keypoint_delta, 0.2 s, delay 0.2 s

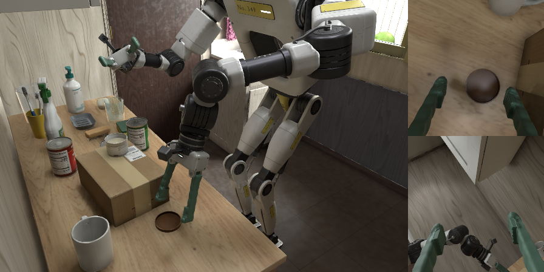R -259 251 982, 21 -38 -90, -83 43 -37, 100. L -68 543 613, -25 94 -23, -68 0 73, 92. Camera 606, 1 48 87, 100 -1 0

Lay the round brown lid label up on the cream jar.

R500500500 L499504502498500500498500500
